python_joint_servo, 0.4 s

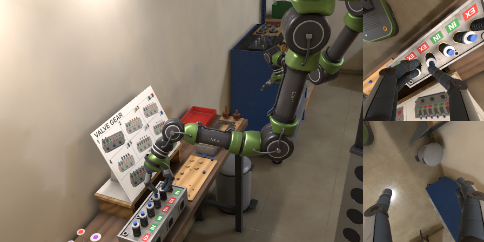R joints 20 21 71 -13 -113 -19, 560 -412 959, 27 -10 -96, 96 -1 27, 126, tips 0 -75 146, 12 74 147, -12 74 147. L joints 39 3 101 -20 -68 -150, 421 542 1005, 0 1 -100, 37 93 1, 17, tips 0 18 148, 12 -16 147, -12 -16 147. Torso joints 812. Base. Camera -413 1164 1867, 64 -58 -50, -70 -71 -8
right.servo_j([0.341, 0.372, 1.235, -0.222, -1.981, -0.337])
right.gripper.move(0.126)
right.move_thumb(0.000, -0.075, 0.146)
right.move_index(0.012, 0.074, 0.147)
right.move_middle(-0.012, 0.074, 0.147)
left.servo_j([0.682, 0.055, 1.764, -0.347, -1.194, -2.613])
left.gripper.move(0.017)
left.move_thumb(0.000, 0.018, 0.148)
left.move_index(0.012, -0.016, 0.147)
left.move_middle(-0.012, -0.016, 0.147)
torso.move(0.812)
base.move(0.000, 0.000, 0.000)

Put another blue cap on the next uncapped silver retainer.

right.servo_j([0.340, 0.372, 1.234, -0.222, -1.979, -0.336])
left.servo_j([0.482, -0.004, 1.843, -0.447, -1.305, -2.439])
left.gripper.move(0.015)
left.move_thumb(0.000, 0.016, 0.145)
